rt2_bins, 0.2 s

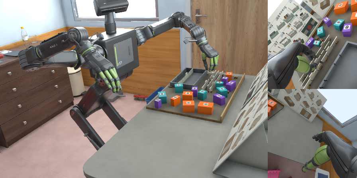R 377 -441 251, 0 0 -100, 100 0 0, 96, tips 15 -12 123, 21 106 124, 4 106 125, -13 107 122, -28 104 102. L 507 254 98, 3 0 -100, -93 36 -3, 15, tips 15 -32 124, 24 -61 125, 6 -62 125, -10 -41 66, -21 -39 60. Camera 1075 -1122 658, -58 70 -41, 79 60 -10

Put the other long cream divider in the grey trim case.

0 128 128 128 128 128 128 0 128 128 128 128 128 128 128 128 128 128 128 128 128 128 128 139 130 125 126 126 186 216 128 128 128 128 128 128 128 128 128 128 128 128 128 128 128
